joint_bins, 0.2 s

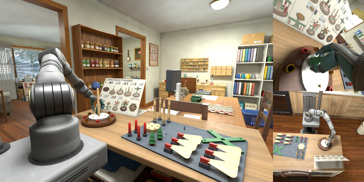R joints -66 55 -28 72 -22 53 92, 496 322 911, 2 -6 -100, 86 -51 5, 36, tips 13 15 104, 20 64 106, 5 63 106. Torso joints 578. Base. Camera -141 -425 1190, 82 54 -16, 55 -83 0

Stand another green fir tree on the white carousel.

128 119 127 128 128 135 122 115 128 127 128 128 129 128 128 129 128 128 128 128 128
